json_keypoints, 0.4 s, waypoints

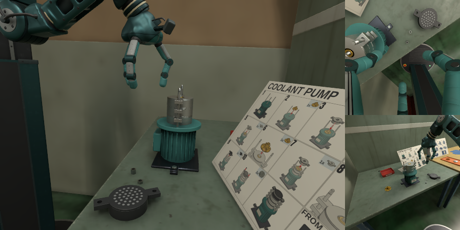R 403 238 252, 1 0 -100, -48 -87 -1, 89, tips 0 -53 153, 46 26 152, -46 26 153. Base. Camera 811 -70 287, -67 70 -23, 71 70 5
{"arm": {"points": [402.0, 237.7, 372.1, 429.5, 285.5, 252.4, 376.7, 190.1, 251.8], "thumb": [0.0, -53.0, 152.6], "index": [45.6, 26.4, 152.3], "middle": [-45.7, 26.4, 152.8]}, "base": [0.0, 0.0, 0.000]}

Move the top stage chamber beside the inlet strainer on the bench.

{"arm": {"points": [411.8, 327.4, 400.7, 416.2, 382.7, 280.9, 407.7, 273.0, 280.5], "thumb": [0.0, -53.3, 152.6], "index": [46.1, 26.6, 152.2], "middle": [-45.7, 27.1, 152.8]}, "base": [-0.1, 0.0, 0.000]}
